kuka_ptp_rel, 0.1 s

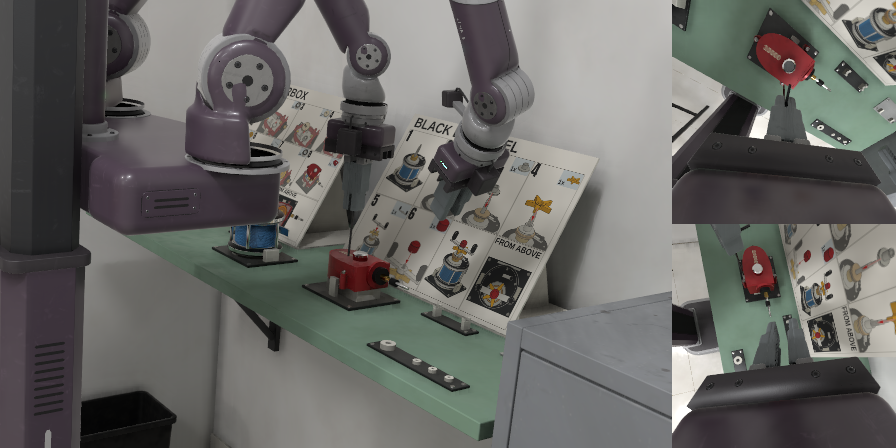R joints 26 21 26 111 59 45 12, 406 -210 190, 21 57 -79, 97 -6 22, 16. L joints -39 22 29 95 1 34 -118, 360 -54 164, -1 0 -100, 41 -91 0, 2. Torso joints 710. Base. Camera -615 -1272 511, 59 77 -24, 80 -59 8

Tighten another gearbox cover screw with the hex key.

L: PTP_REL {A1 0.15, A2 0.87, A3 -0.45, A4 -0.98, A5 -0.53, A6 0.86, A7 12.00}
L: GRIP(0.0)
